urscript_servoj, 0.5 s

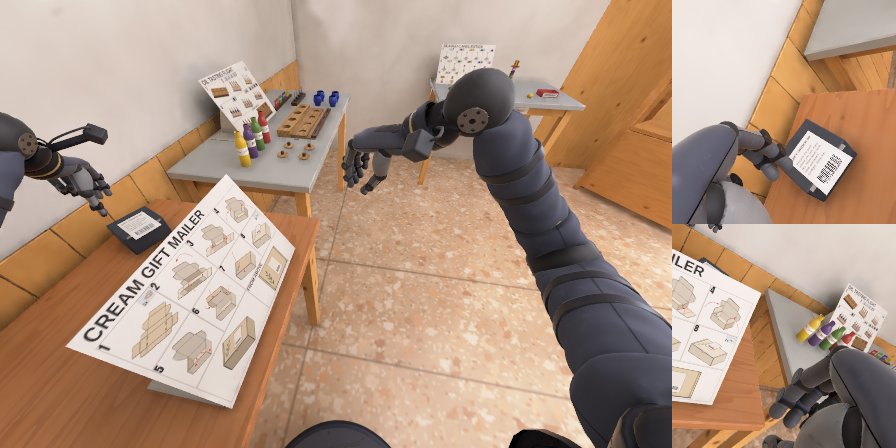R joints 64 37 -31 119 70 -90 18, 503 -106 1116, 16 16 -97, 70 68 22, 13, tips 15 33 124, 21 61 126, 4 61 126, -12 61 121, -27 64 109. L joints 60 51 -29 83 39 -92 33, 632 459 1035, 1 1 -100, -90 -44 -1, 61, tips 15 -8 125, 24 -85 125, 6 -84 125, -10 -40 67, -21 -39 60. Torso joints 663. Base. Head -8 44. Camera 132 -11 1379, 71 -10 -70, -14 -99 0
servoj([1.1109, 0.6441, -0.5441, 2.0792, 1.2140, -1.5621, 0.3171]) # right
rq_move(221) # right
set_thumb([0.015, 0.033, 0.124]) # right
set_index([0.021, 0.061, 0.126]) # right
set_middle([0.004, 0.061, 0.126]) # right
set_ring([-0.012, 0.061, 0.121]) # right
set_little([-0.027, 0.064, 0.109]) # right
servoj([1.0472, 0.8836, -0.4993, 1.4542, 0.6892, -1.6004, 0.5782]) # left
rq_move(92) # left
set_thumb([0.015, -0.008, 0.125]) # left
set_index([0.024, -0.085, 0.125]) # left
set_middle([0.006, -0.084, 0.125]) # left
set_ring([-0.010, -0.040, 0.067]) # left
set_little([-0.021, -0.039, 0.060]) # left
set_torso([0.663])
set_base([0.000, 0.000, 0.0000])
set_head([-0.1382, 0.7684])

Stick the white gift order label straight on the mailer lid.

rq_move(220) # right
set_thumb([0.015, 0.032, 0.124]) # right
servoj([0.6664, 1.0443, -0.4155, 1.7371, 0.5642, -1.3397, 0.8189]) # left
rq_move(170) # left
set_thumb([0.015, -0.023, 0.125]) # left
set_index([0.024, -0.070, 0.126]) # left
set_middle([0.006, -0.070, 0.125]) # left
set_base([0.000, 0.000, -0.0001])
